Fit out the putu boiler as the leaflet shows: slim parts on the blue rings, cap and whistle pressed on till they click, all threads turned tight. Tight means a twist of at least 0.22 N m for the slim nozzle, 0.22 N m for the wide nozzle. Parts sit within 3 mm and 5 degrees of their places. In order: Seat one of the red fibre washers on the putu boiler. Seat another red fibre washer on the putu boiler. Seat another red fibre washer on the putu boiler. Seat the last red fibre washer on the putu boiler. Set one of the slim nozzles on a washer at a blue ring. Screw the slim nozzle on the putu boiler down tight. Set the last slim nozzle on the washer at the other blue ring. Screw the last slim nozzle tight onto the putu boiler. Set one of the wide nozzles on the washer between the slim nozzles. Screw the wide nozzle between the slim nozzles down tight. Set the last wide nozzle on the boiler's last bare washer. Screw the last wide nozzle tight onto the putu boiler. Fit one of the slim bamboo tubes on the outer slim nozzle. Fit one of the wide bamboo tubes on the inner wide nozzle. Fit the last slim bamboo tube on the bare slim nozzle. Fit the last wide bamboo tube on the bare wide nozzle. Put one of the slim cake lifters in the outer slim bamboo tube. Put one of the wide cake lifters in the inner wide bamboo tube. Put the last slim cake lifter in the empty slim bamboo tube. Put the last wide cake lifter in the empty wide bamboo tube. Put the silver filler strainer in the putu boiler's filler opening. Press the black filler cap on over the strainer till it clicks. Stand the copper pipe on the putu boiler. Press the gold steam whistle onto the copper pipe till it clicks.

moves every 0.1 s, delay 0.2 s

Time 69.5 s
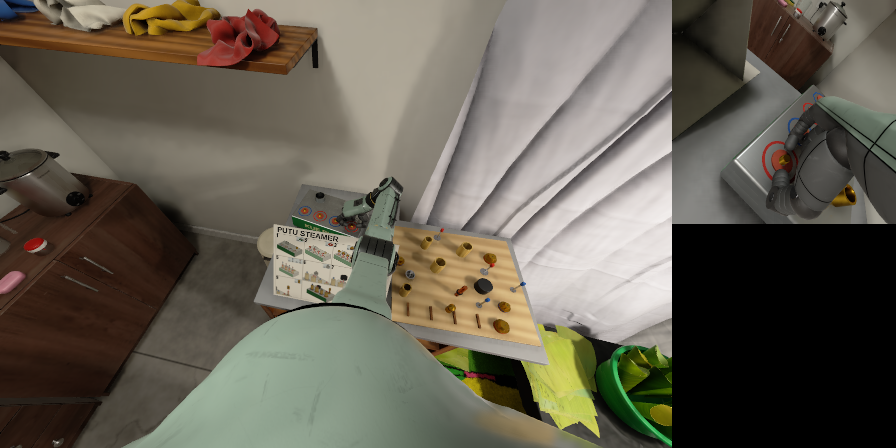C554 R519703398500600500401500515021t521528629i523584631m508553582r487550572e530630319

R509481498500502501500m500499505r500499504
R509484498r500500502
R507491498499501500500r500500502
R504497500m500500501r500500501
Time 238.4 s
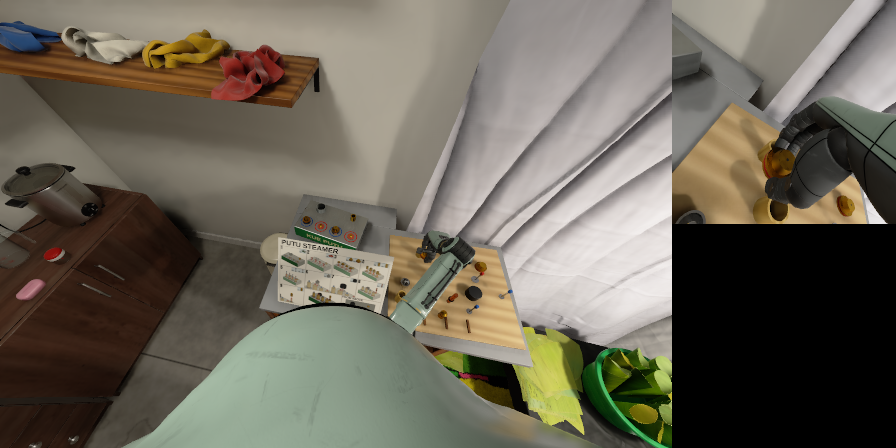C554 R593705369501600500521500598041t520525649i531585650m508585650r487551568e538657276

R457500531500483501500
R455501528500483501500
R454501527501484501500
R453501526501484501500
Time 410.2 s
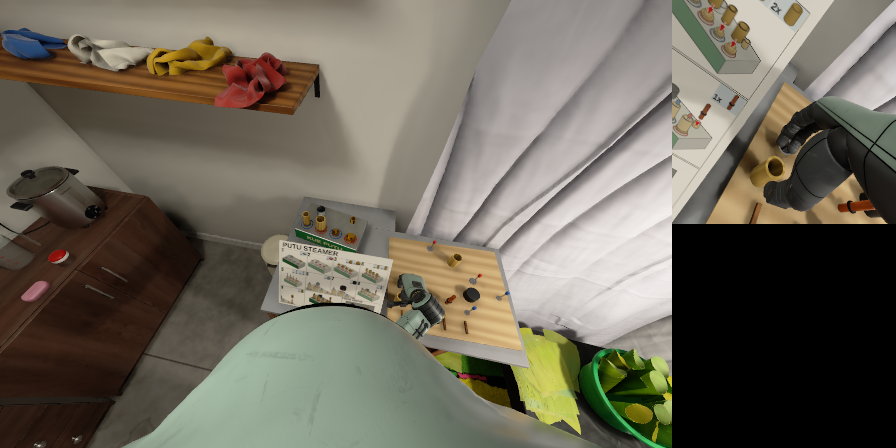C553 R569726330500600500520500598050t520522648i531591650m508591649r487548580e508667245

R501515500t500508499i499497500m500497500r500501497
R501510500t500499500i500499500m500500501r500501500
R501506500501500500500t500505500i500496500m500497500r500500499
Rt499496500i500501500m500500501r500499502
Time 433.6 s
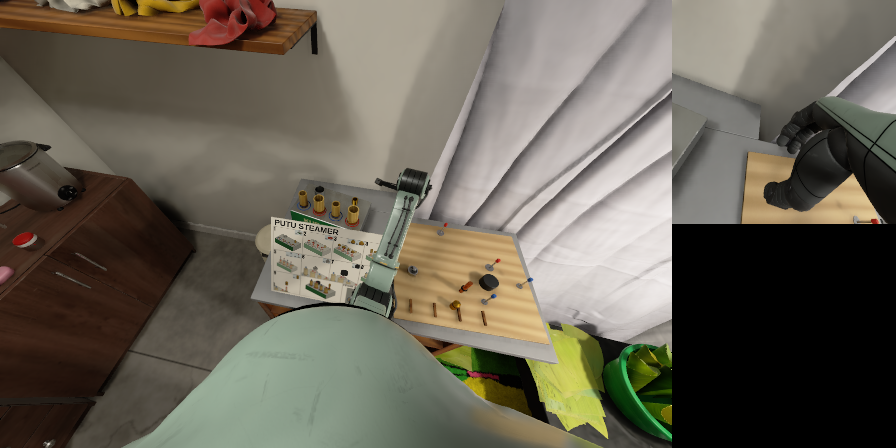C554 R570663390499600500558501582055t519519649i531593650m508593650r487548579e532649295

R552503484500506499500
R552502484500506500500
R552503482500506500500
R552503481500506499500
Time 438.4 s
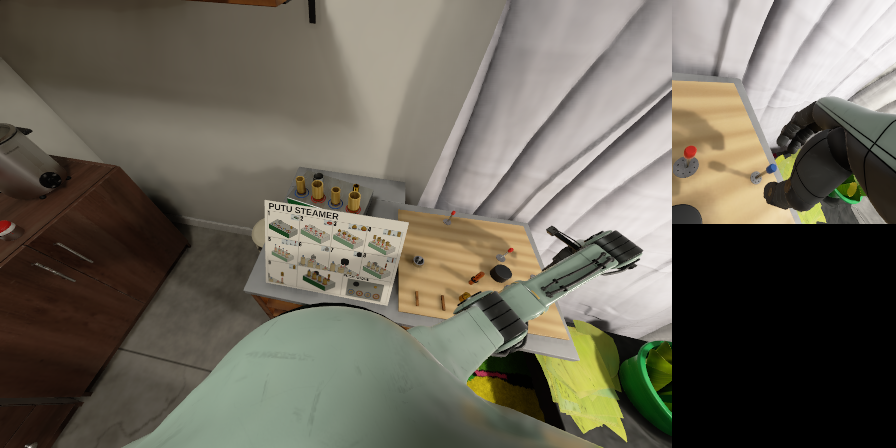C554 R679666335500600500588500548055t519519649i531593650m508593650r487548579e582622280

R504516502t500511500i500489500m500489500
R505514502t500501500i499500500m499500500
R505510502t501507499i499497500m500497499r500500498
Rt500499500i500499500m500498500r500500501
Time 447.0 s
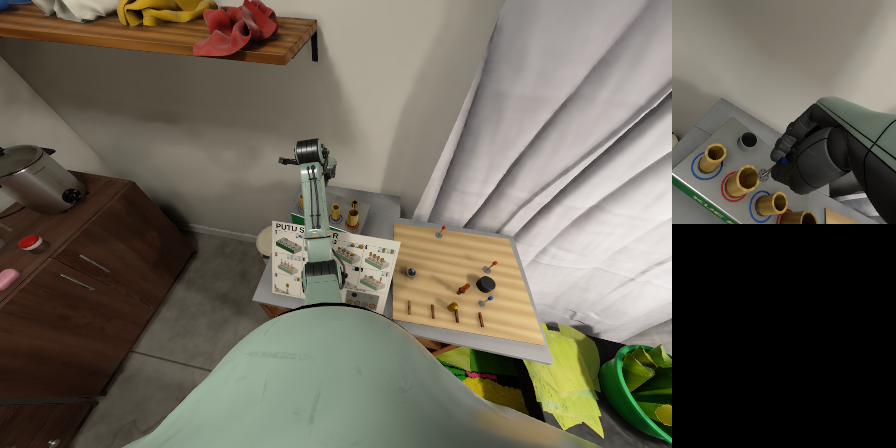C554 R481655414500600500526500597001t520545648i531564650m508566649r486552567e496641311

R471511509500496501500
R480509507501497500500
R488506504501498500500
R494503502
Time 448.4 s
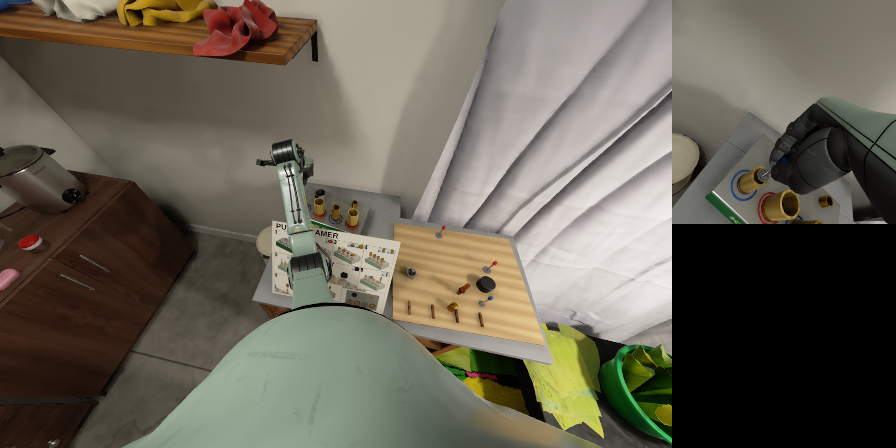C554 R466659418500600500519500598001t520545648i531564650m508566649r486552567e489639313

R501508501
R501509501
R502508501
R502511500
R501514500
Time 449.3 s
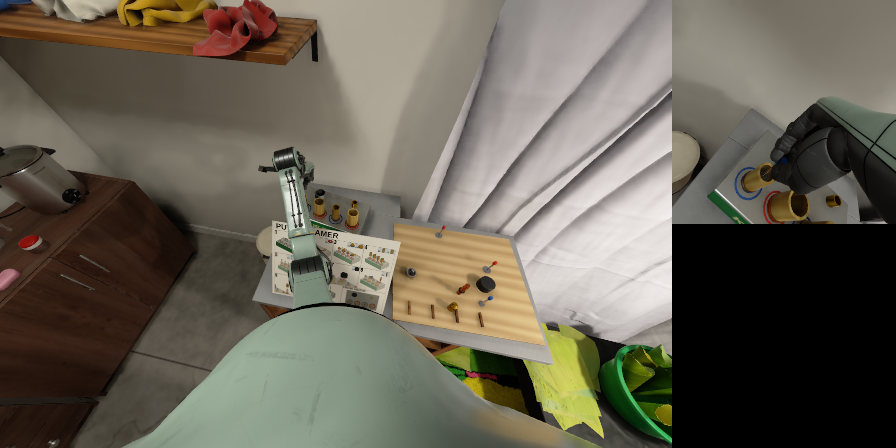C554 R466667419500600500519500598001t520545648i531564650m508566649r486552567e490640311

R501511500
R501507500
hold
hold
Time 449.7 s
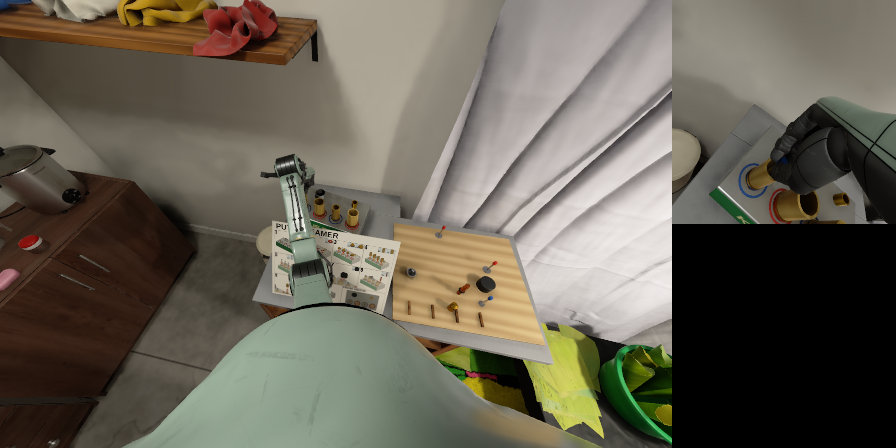C554 R465673419500600500519500598001t520545648i531564650m508566649r486552567e490642309

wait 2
Rt501506498i499496499
R501501500500501501500t500502500i500499500m500499500
R501501500500502501500t500499500i500501500m500501500
hold
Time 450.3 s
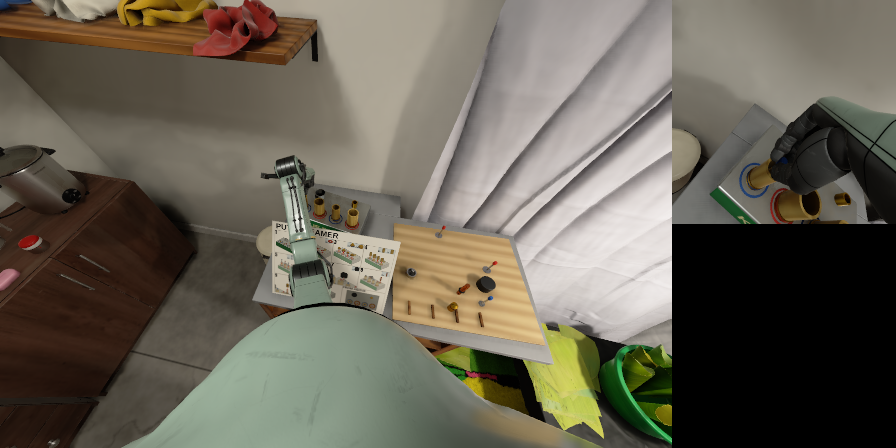C554 R466673419500600500520500598002t520545648i531565650m508566649r486552567e490642309

R501501500500501500500t500499500i500501500m500501500
R502500500i500501500m500501500
R502495500499501500500t500497500i500503500m500504500
R504489500t500493500i500511500m500508500r500498503
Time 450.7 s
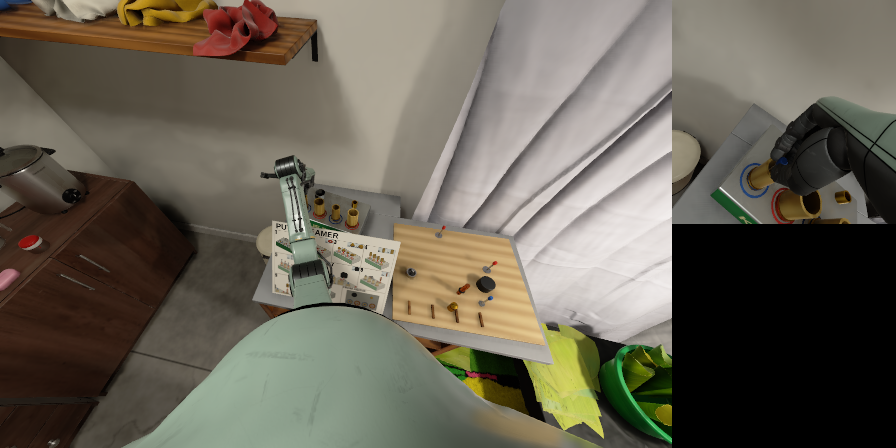C554 R465673419499600500522500598005t520543648i531566650m508567649r486552567e490642309

R509484500500501500500t500491500i499514499m500512500r501497507
R517485498i500509499m500508500r501497508
R528490498500502500500t500497500i500503500m500503500r501498508
R537496497500504500500r500499506
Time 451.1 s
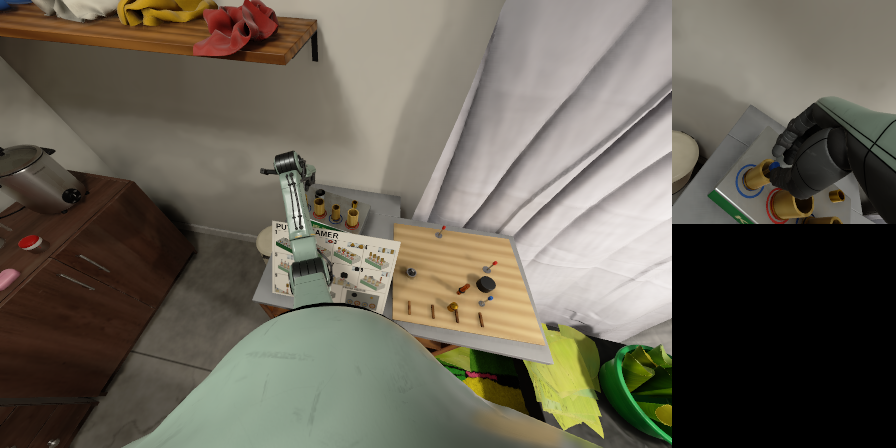C554 R468668418500600500523500597022t520536648i531577650m508577649r486549572e491641310

R546499496500505500500r500500504
R551500495499505500500
R553500494499504500500
R553500494500504500500
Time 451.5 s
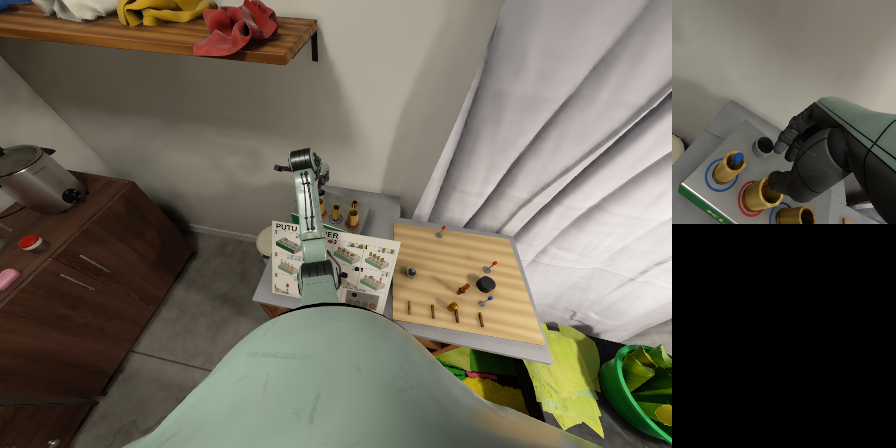C554 R485665417500600500529500596025t520534648i531578650m508578649r487548579e499643309

R553500494500505500500
R553500495500505500500
R552501494499505500500
R552501493499505499500
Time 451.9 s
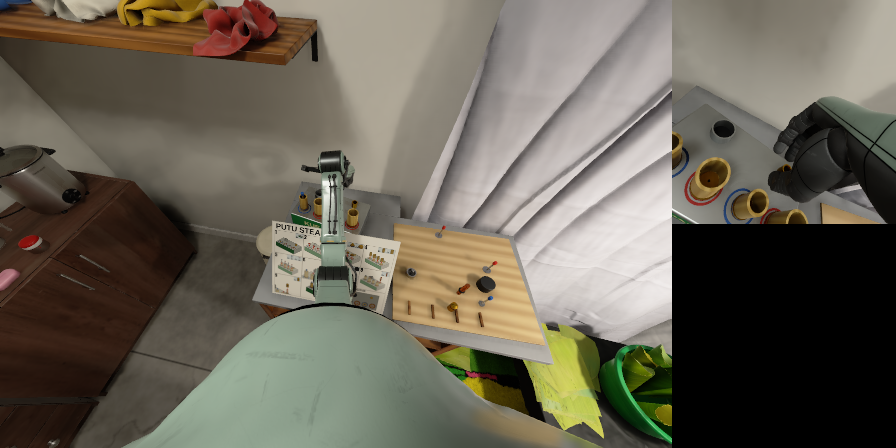C554 R509664414499600500536500593025t520534648i531578650m508578649r487548579e509645307

R552501493500505499500
R552502493500505500500
R552502493500505500500
R552502493500505499500
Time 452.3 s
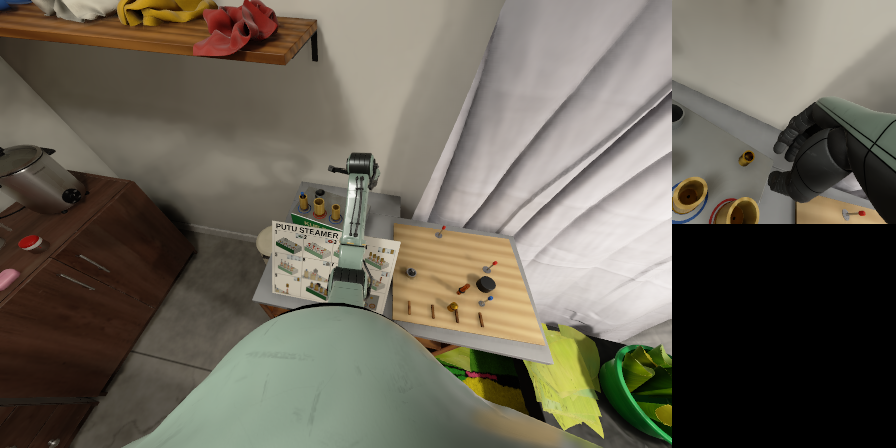C554 R532664411499600500543500590025t520534648i531578650m508578649r487548579e518645306

R552502493500505499500
R552502492500505500500
R553503492500504500500
R552505492500504500500
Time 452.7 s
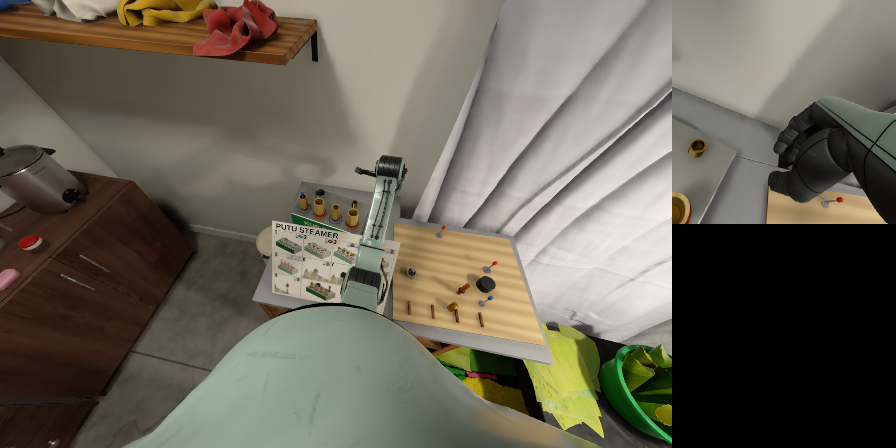C554 R552665408500600500549500587025t520534648i531578650m508578649r487548579e525644305

R551508492500505499500
R551511492500505499500
R550514492500505500500
R548518492500505500500
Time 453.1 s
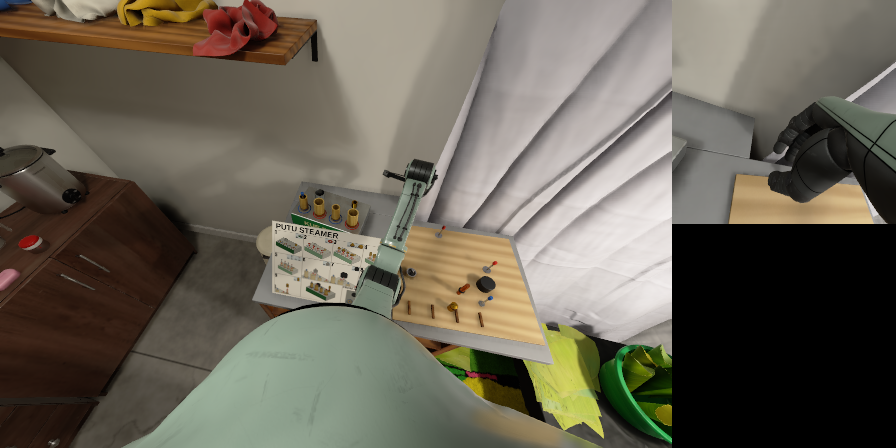C554 R575666404499600500555501584025t520534648i531578650m508578649r487548579e534642305

R546525492500504499500
R544529493501504499500
R542531493501504499500
R539531494500503499500
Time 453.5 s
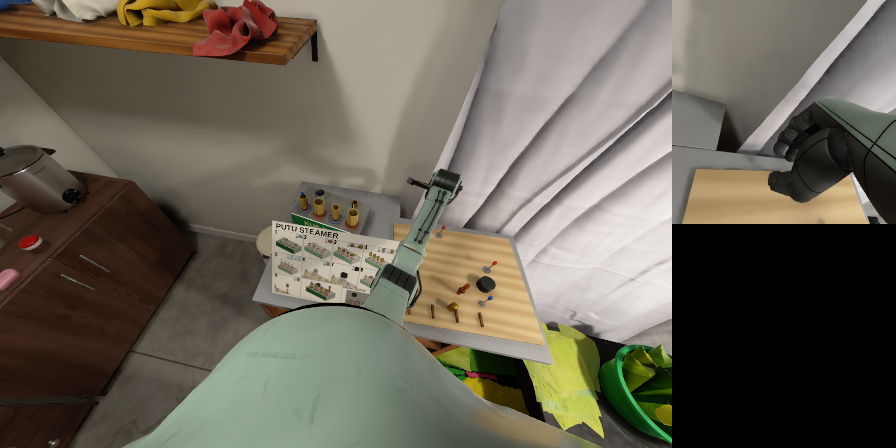C554 R596674400499600499560501580025t520534648i531578650m508578649r487548579e543639304

R534527495500503499500
R528523497
R521517499501502499500
R514512500
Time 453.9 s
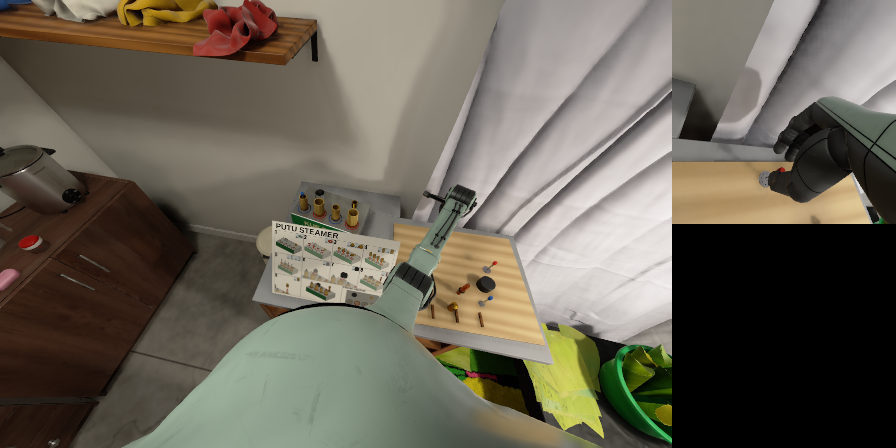C554 R612686397499600499565501576025t520534648i531578650m508578649r487548579e551635303

R507506501
R503503502
hold
hold
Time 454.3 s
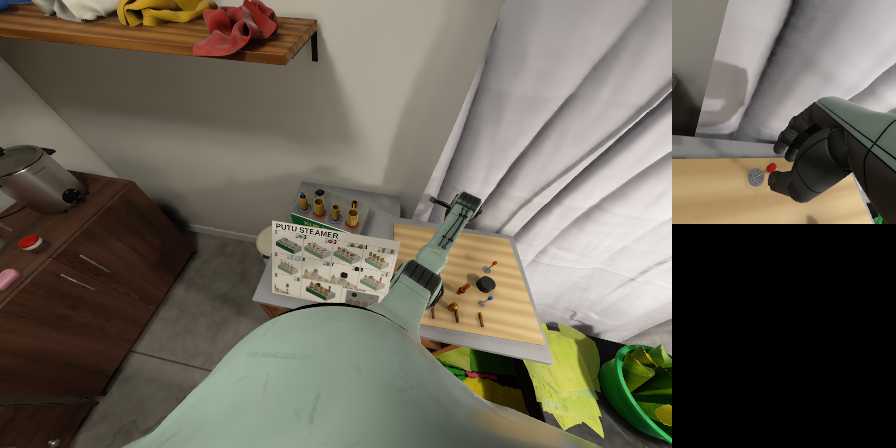C554 R618690396499600500566500575025t520534648i531578650m508578649r487548579e554633303

hold
hold
R502504503
R502504504
hold
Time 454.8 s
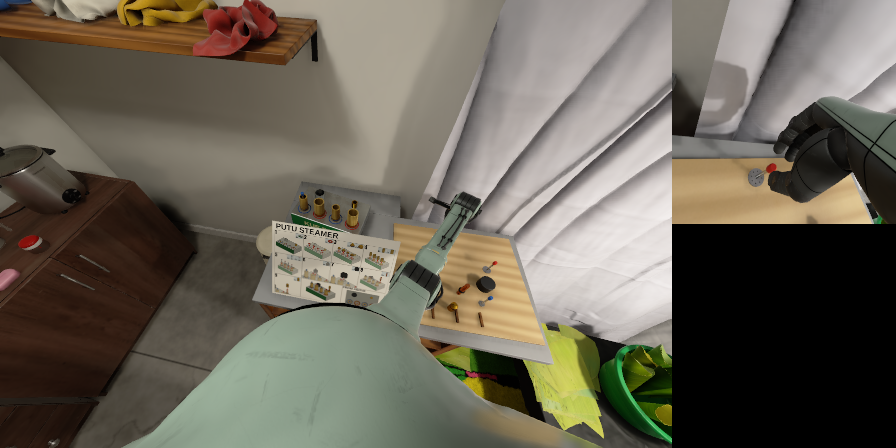C554 R618691396500600500566500575025t520534648i531578650m508578649r487548579e554633303

hold
hold
R503508502
R503514502
R503516502
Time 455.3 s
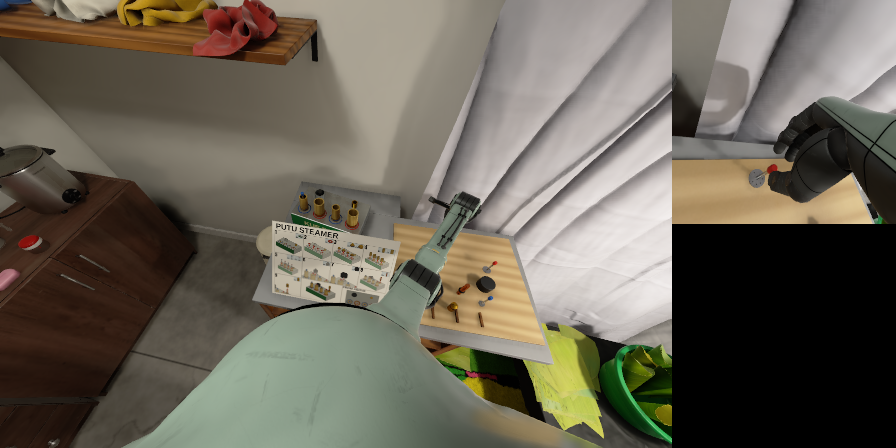C554 R618691396500600500566500575025t520534648i531578650m508578649r487548579e554633304

R503515502
R503513503
R503510503
hold
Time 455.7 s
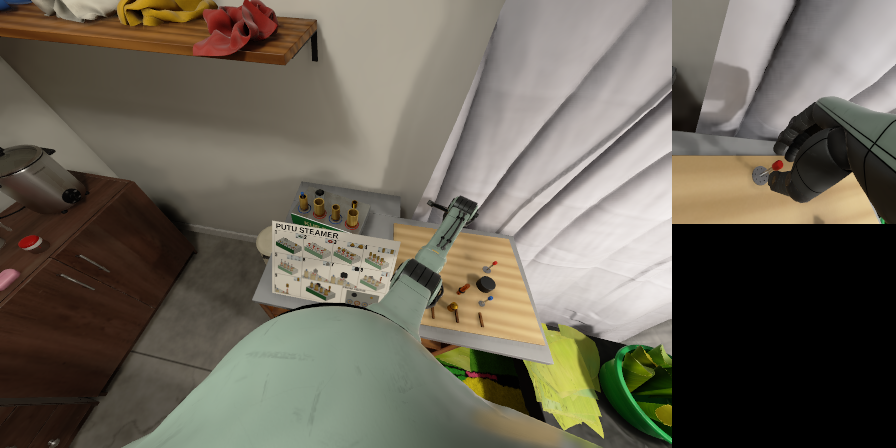C554 R618696396500600500566500575025t520534648i531578650m508578649r487548579e554632304

hold
hold
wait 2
R503503502
hold
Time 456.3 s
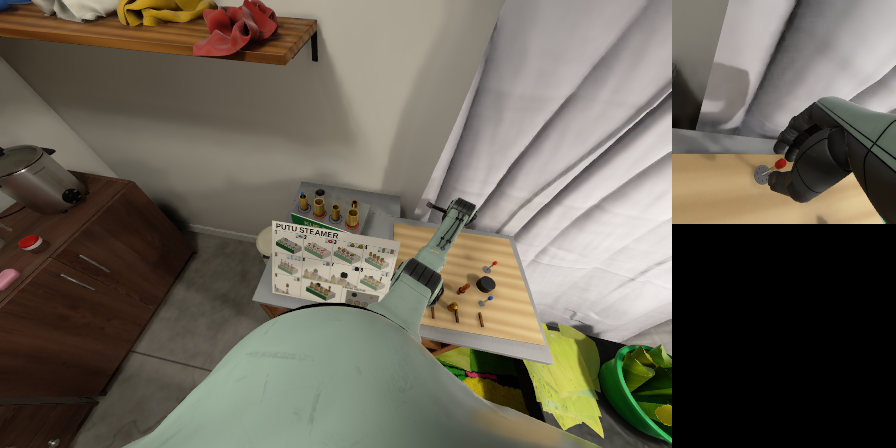C554 R619698396500600500566500575025t520534648i531578650m508578649r487548579e554632304

hold
R502503502
hold
Rt500501500i500498500m500499500
Rt500504500i500494500m500496500
hold
Rt500504500i500494500m500496500
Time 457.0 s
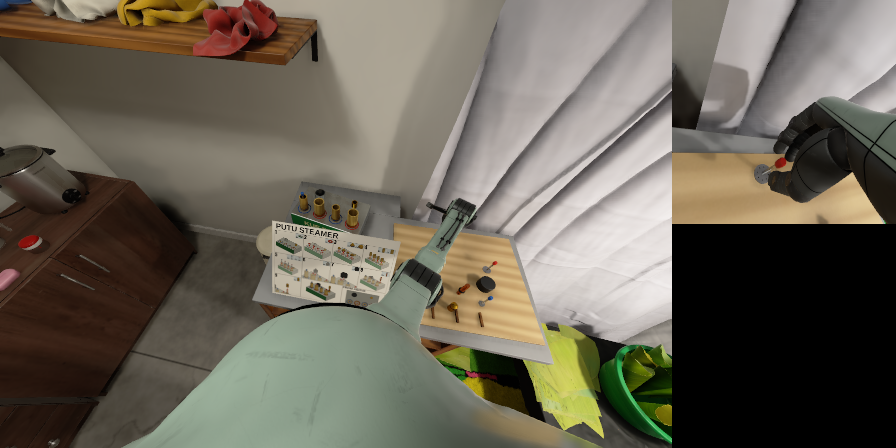C554 R619698396500600500566500575025t520534648i531578650m508578649r487548579e554633304

Rt500504500i500494499m500496500
Ri500494500m500496500
Rt500504500i500495500m500496500
Rt500504500i500496500m500496500
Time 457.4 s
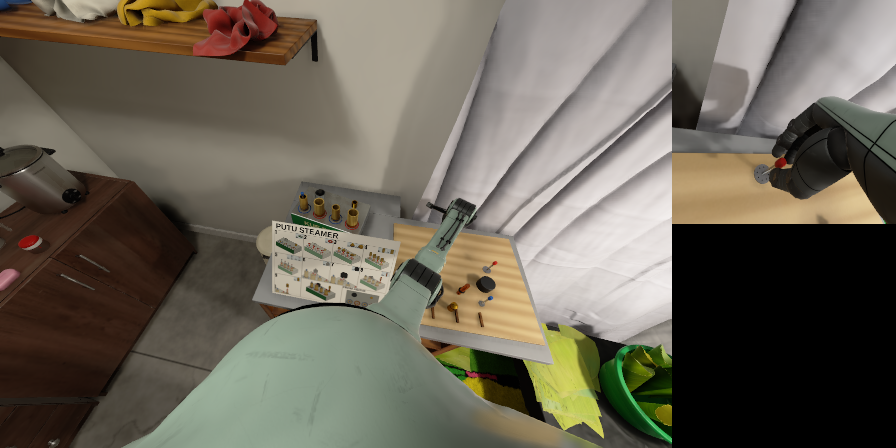C554 R619698396500600500566500575012t520540648i531569650m508572649r487548579e554633304

Rt500504500i500495500m500496500
Rt500504500m500496500
Rt500502499i499499499m500500499
Rt500505498i499498499m500499499r500500499
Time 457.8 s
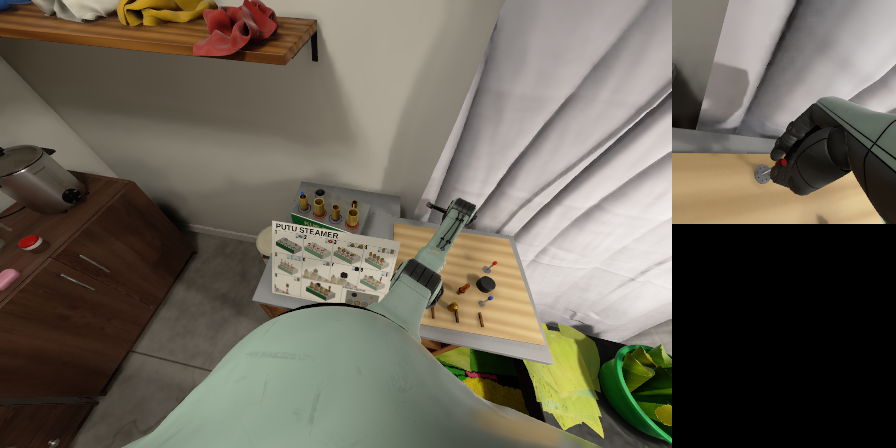C554 R619698396500600500566500575005t520543649i531565650m508569650r487548579e554633304

Rt500509497i499497498m500497498r500500496
Rt500507498
Rt500505499r500500496
R502497502r500500497
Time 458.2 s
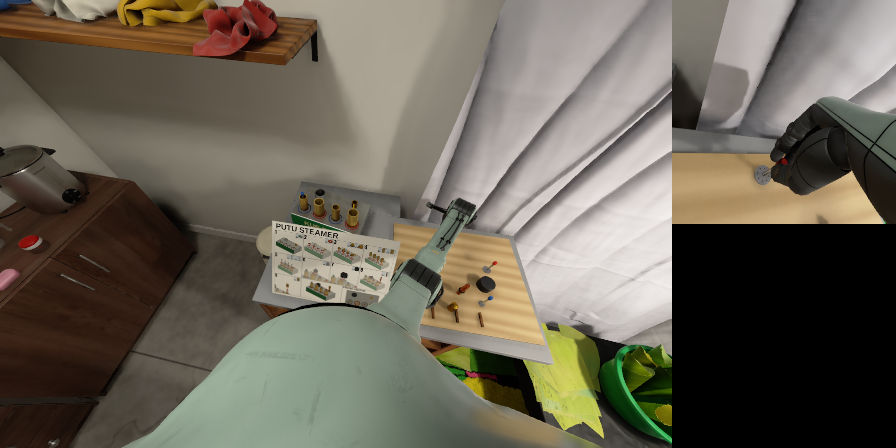C554 R619698396500600500566500575002t520545648i531564650m508568649r487549577e554633304

R500489503r500500497
R494481504500499500500r500500497
R486476504499498500500t501506498r500501497
R475474506499497500500
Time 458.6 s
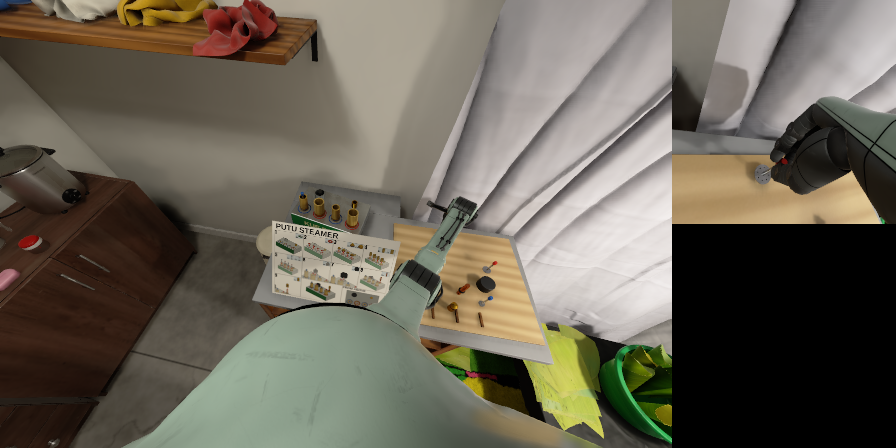C554 R618695396500600500566500575002t520544648i531563649m508568649r487549573e554633303

R466473508500497500500t501507498m500495498r500501497
R461472509500496501500t501508498i499496499
R458472508499496501500r500501498
R456474508499496501500t501509497r500502499
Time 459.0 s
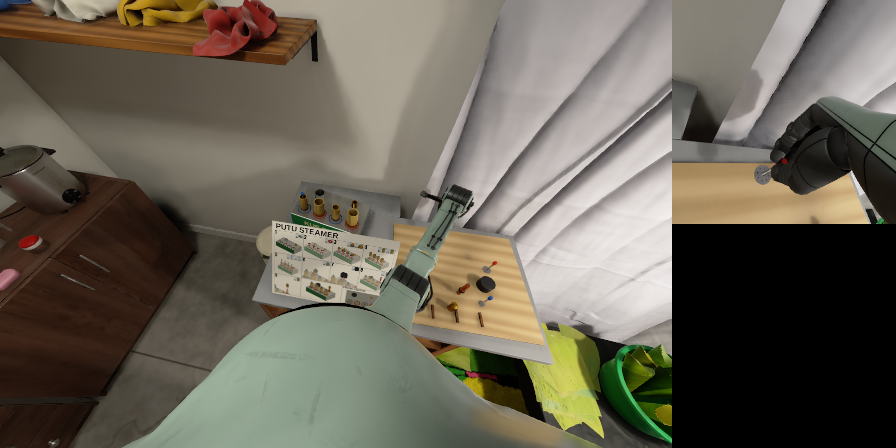C554 R605681398501600501563499578002t520545648i531563649m508568649r487550570e545639302

R455477509499495501500
R453482509499495501500r499501499
R451486509499495501500
R450488508499495501500
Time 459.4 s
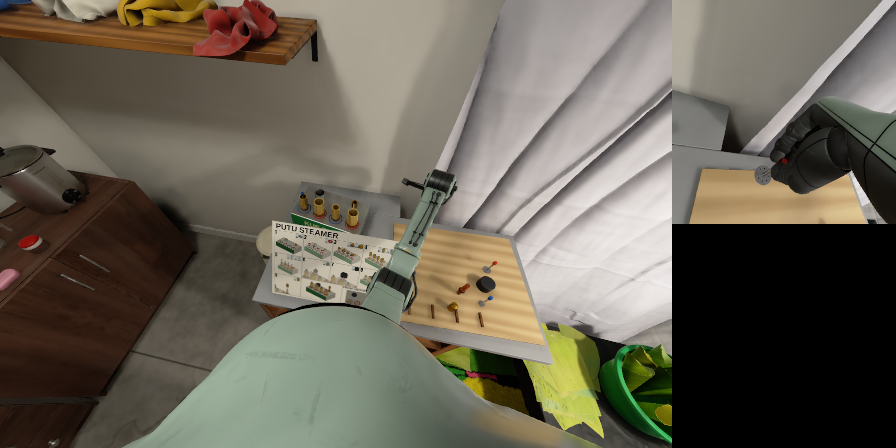C554 R584669401501600500558499582001t520545648i531563650m508568649r487552568e537643303

R450489508499495501500
R449489508500495501500
R449489508500495501500
R450490507499495501500
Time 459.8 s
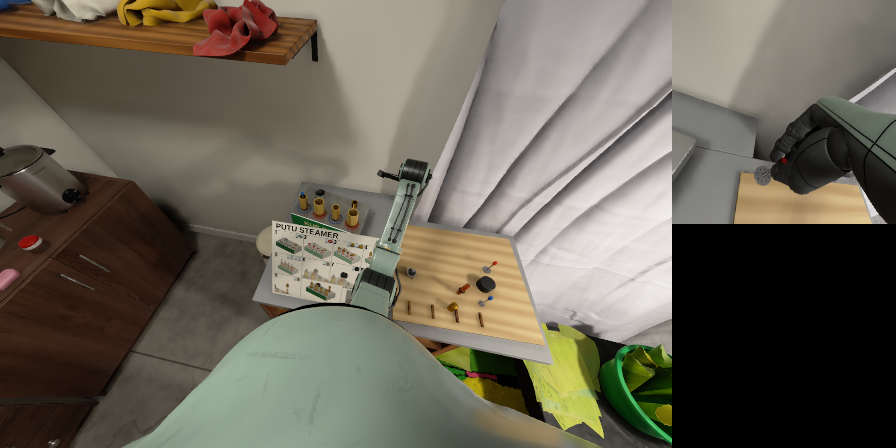C554 R562662404501600500552500586001t520545648i531563650m508568649r486552567e528645304

R450490507499495501500
R449491507499495501500
R449492506500495500500
R449495506500494500500
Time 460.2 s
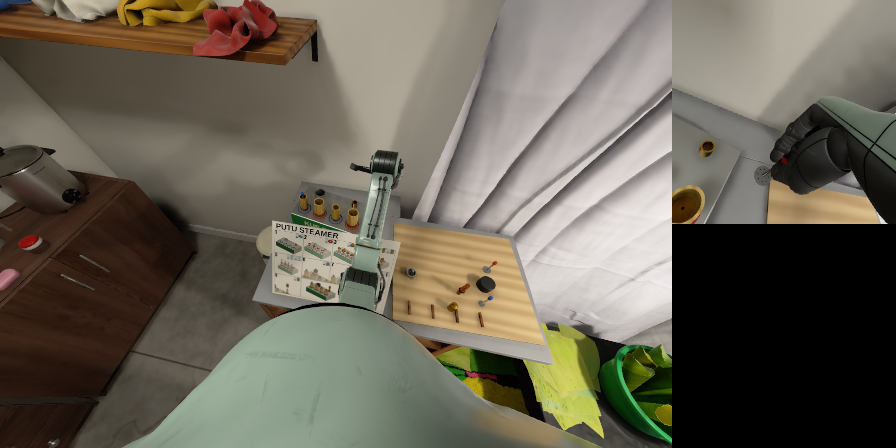C554 R538657407500600500545500589001t520545648i531563650m508568649r486552567e518645306

R448498506500494501500
R448500505500495501500
R449501505499495501500
R450504505499495501500t500508498m499494498
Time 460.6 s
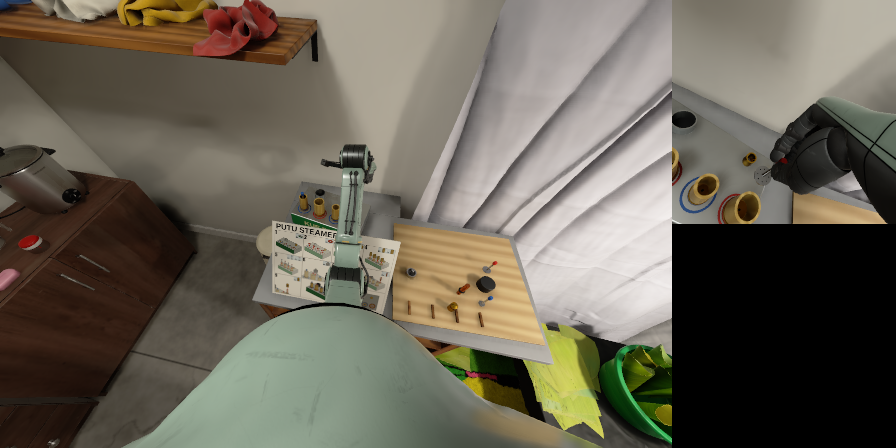C554 R518655409500600500538500592001t520545648i531563650m508568649r486552567e511645307

R454508504500496500500
R461510503500496500500
R468511503500496501500
R478509502
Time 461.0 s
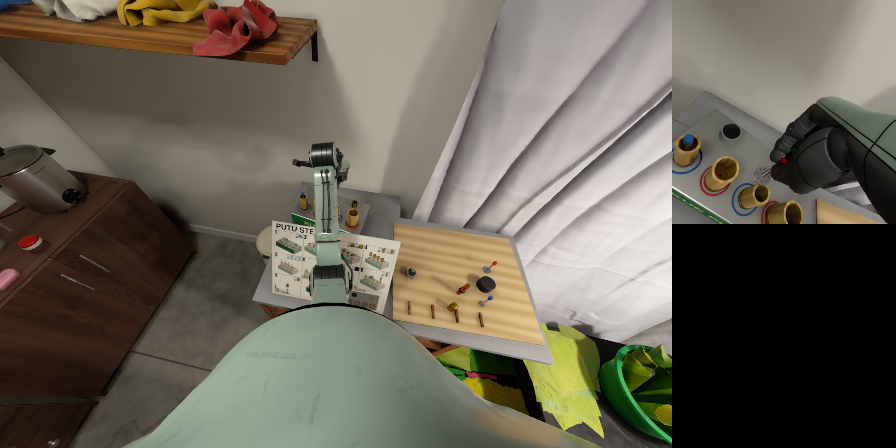C554 R493657411501600500531500595001t520545648i531563650m507568650r486552567e500644308

R487507501500499500500
R494504501
hold
hold
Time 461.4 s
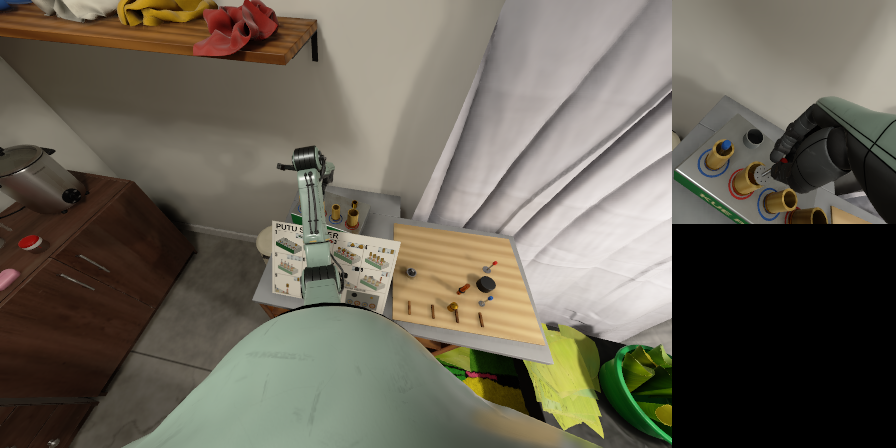C554 R483660411501600499528500596000t520546648i531563650m507568650r486552567e497644307

R502501500500500501500
hold
hold
R501503501
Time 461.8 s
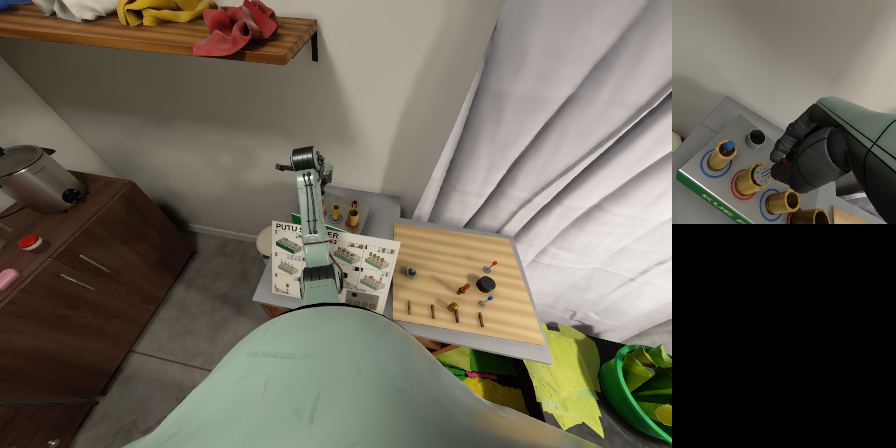C554 R483660411500600500528500596000t520546648i531563650m507568650r486552567e497644307

R502505502501500500500
R502507502t499507498
R502508501
R501511500
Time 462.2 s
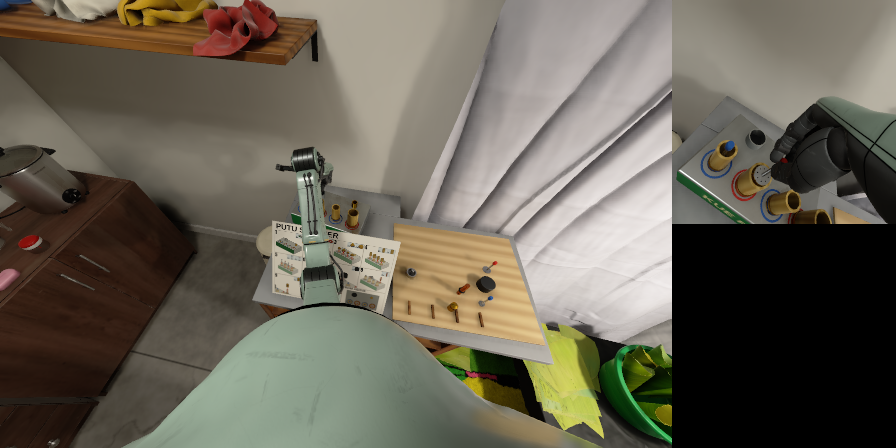C554 R483661412500600500528500596000t520546648i531563650m507568650r486552567e497645307

R501514500
R501516500
R501516500
R501515500
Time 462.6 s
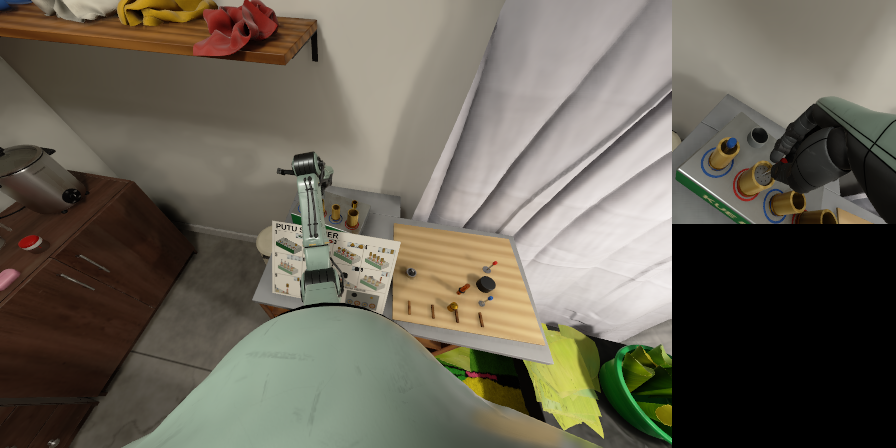C554 R483666412500600500528500596001t520545648i531562650m507568650r486552567e497646305

R502514500
R502512500
R501508500
hold
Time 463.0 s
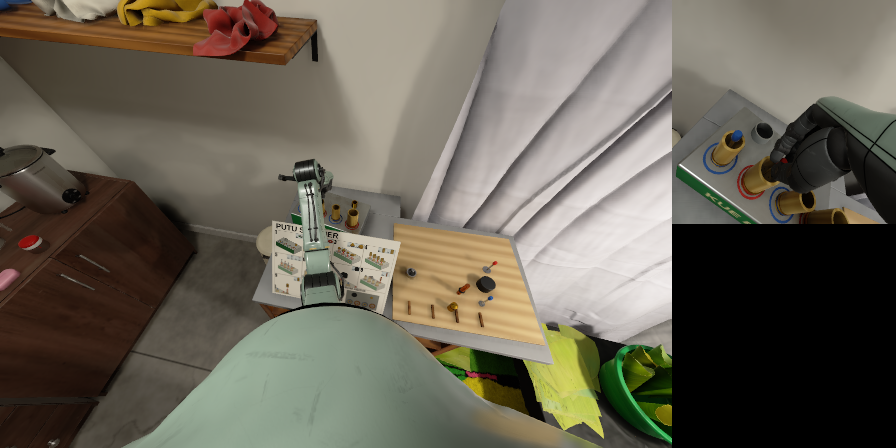C554 R483671412500600500528500596001t520545648i531562650m507568650r486552567e497647303

hold
hold
hold
Rt499504499i500499500m500497499
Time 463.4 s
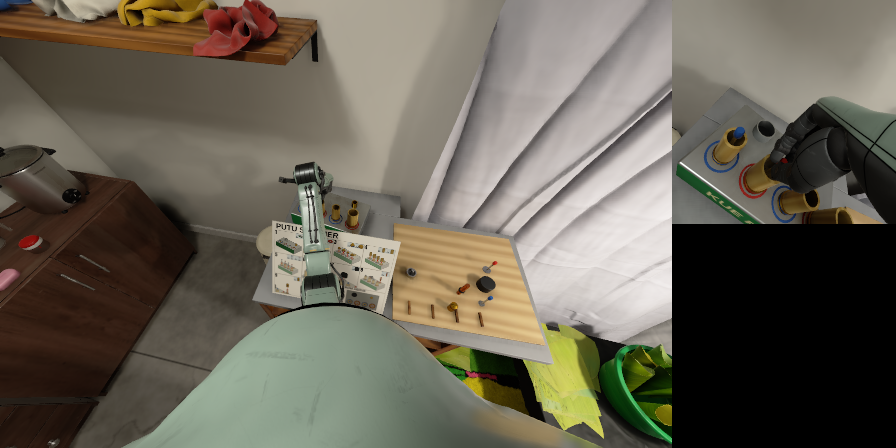C553 R483673412500600501528499596000t520545648i531562650m507567650r486552567e497648303

R502502501499501501500t499500500i500501500m500499500
Rt500499500m500501500
R501503501500501500500i500501500
R501502500t500499500i500501500m500502500
R501500500500501500500t500499500i500502500
